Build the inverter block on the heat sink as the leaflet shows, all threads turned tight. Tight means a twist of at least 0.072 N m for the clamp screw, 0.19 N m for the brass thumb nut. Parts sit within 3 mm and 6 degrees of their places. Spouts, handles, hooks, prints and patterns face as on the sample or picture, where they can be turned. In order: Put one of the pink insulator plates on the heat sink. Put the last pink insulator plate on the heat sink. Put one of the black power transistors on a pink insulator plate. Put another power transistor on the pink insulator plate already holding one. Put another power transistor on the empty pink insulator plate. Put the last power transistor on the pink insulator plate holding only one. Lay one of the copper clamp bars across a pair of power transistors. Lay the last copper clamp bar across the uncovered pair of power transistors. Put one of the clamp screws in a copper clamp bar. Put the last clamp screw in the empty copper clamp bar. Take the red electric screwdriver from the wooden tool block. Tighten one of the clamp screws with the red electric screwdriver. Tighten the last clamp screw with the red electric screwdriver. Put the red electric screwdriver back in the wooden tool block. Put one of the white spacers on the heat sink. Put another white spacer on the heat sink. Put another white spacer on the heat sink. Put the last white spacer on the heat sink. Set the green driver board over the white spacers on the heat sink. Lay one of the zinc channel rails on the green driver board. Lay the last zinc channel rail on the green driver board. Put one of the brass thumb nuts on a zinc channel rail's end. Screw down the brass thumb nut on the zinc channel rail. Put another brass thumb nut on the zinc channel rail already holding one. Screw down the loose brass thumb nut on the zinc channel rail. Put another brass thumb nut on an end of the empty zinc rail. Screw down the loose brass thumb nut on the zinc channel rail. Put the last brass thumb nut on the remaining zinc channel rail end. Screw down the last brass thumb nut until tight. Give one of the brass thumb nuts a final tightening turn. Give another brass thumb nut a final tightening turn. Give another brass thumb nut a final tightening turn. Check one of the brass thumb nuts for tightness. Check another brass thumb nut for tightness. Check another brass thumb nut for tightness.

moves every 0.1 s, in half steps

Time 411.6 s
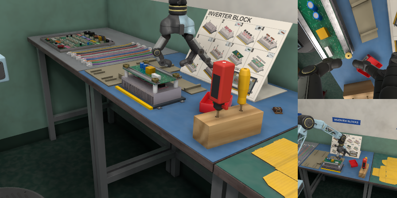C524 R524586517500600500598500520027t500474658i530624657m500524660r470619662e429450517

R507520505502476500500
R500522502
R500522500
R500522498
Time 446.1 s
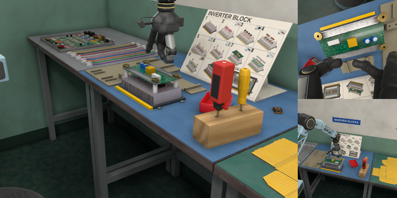C524 R516585529500600500479500598026t500474658i530621661m500523660r470625656e427446507

R548506428500546500500
R532514448500532498500
R517522472498516498500
R507524489
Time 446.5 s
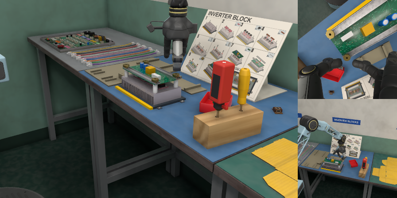C524 R524587518500600500503500600026t500474658i530621661m500523660r470625656e431450506

R502524498
R500520500500500500500
R498516502
R498512502
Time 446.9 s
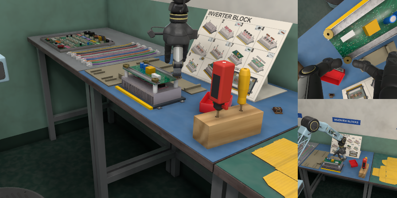C524 R524592517500600500504500600026t500474658i530621661m500523660r470625656e434452506

hold
R500502500
R500500502
hold
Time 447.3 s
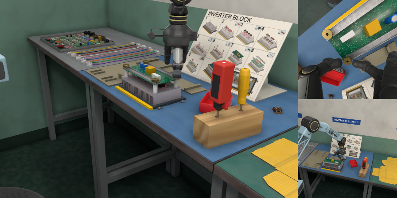C524 R524593518500600500504500600026t500474658i530621661m500523660r470625656e434453506

hold
Rt500504500i500504496m500496500
R500498502t500505500m500495500
Rt500505500m500495500
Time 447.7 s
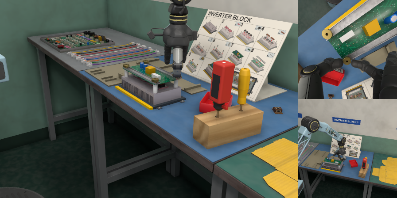C524 R524593518500600500504500600019t500477658i530620661m500520660r470625656e434453506

Rt500504500m500495500
Rt500499499m500495500
Rt500500499m500499499
R500502500t500506496i500503498m500489494r500496504
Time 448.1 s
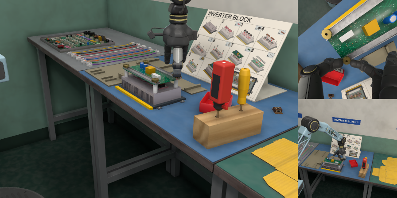C524 R524593518500600500504500600017t500477658i530620661m500517660r470625657e434452506

Rt500514492i500499501m500480487r500493506
Rt500518489i500495504m500473482r500493506
R500500498i500491507r500492506
Rt500519489i500491506m500471481r500492506
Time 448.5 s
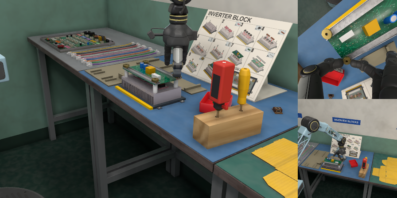C524 R524593518500600500504500600017t500478658i530614666m500518660r470616664e434453506

Ri500492505r500492506
R500500498500508500500i500492505r500492505
R500500498500524500500i500492505r500492505
R500500498500550500500i500492505r500492505
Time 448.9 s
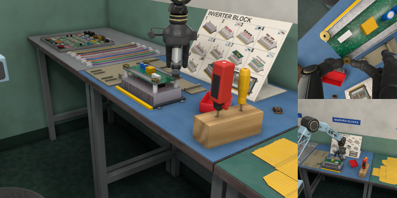C524 R524593518500600500516500599016t500478659i530604672m500518661r470606671e434453507

R502500498500578500500i500494503r500492504
R502500500500586500500
R500500500500568500500i500497501r500496502
R500500500500542498500i500496502r500495502
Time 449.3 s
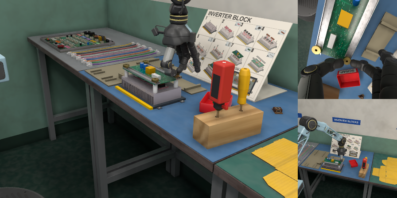C524 R524593518500600500560500580015t500479659i530599674m500517661r470599674e433453513

R500500500500520498500
R500500500500508500500
R498502502
hold
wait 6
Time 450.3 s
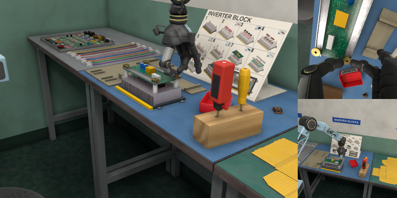C524 R524593518500600500567500575016t500479659i530596676m500518661r470595676e433453514

hold
Rt500510495m500484491
Rt500501500m500499500
Rt500499500m500501500
hold
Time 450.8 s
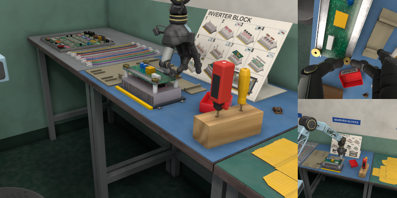C524 R524593518500600500567500574016t500478659i530596676m500518661r470595676e433453514

R500500500t500498500m500502500
hold
Rt500495500i500510495m500505500r500510495
R500500500t500496499i500517490m500505499r500519489
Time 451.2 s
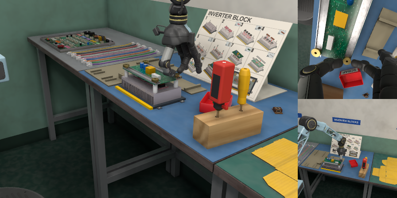C524 R524593518500600500567500574021t500476659i530598675m500520661r470597675e433453514

Rt500498499i500521487r500520488
Ri500515489r500518488
Ri500512491r500511492
Ri500505496r500507494
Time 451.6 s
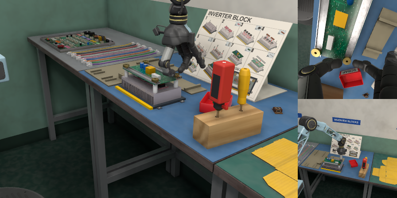C524 R524593518500600500567500574027t500474658i530619662m500524660r470621660e433453514

R498488498500502500500i500508493r500504496
R496470497500504500500i500505496
R485460492500518500500m500499500
R470464481500538500500
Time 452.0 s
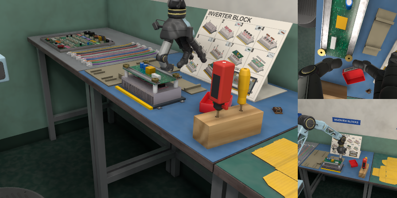C524 R522587516500600500574499567026t500474658i530623658m500524660r470624657e430450514

R454478471498556500500
R445490464498568500500i500502498
R443498464500570502500
R447498464500568502500
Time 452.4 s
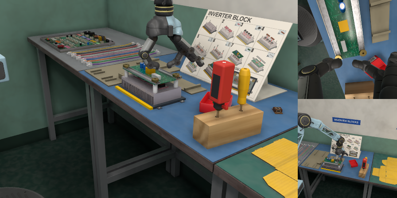C524 R511585509500600500597500523026t500474658i530623659m500523660r470624657e422444516

R454506471500556500500e478486517
R470514481500538500500e490496515
R483522490498520502500e503504510
R493526495e511510505
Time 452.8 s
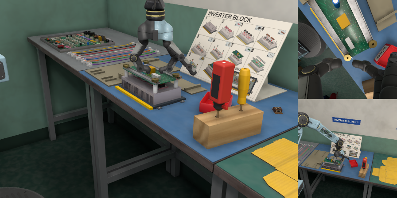C524 R505588505500600500600500498026t500474658i530623659m500523660r470624657e419442518

R498524500500500500500
R500520500
R500516500500500500500
R500512498
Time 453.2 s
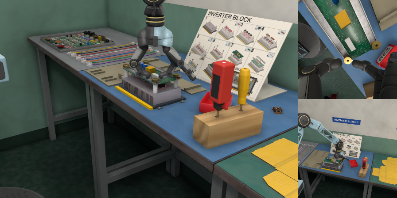C524 R505592505500600500600500498026t500474658i530623659m500523660r470624657e421444518

R500506500
hold
R500500500
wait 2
R502500500t500504500i500502498m500497500
Rt500505500m500495500
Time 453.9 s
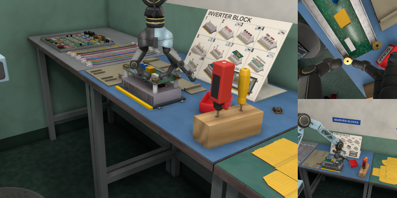C524 R505593505500600500600500498023t500475658i530622659m500522660r470624657e422445518

R502500500t500505500m500495500
R500500502t500504500m500495500
R500500502t500503500m500495500
Rt500503500m500500499
Rt500502498i500502498m500494497r500499501
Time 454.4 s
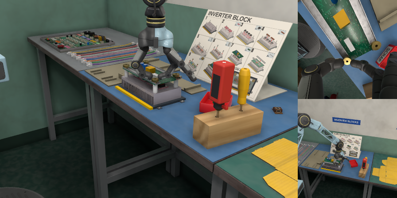C524 R505593505500600500600500498015t500479659i530622659m500518661r470624657e422445519

Rt500508494i500499501m500484490r500496504
Rt500514491i500496504m500474484r500493505
Rt500516490i500493506m500472482r500492506
Rt500518489i500491506m500471481r500492506
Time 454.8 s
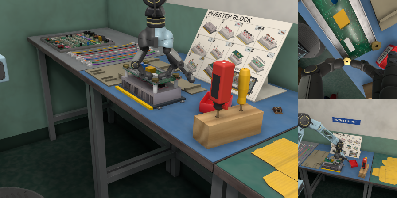C524 R505593505500600500600500498015t500479658i530617663m500518660r470617662e422445519

Ri500492506r500492505
R500500500500502500500i500492505r500492505
R500500500500516500500i500492505r500492505
R500500500500536500500r500493504
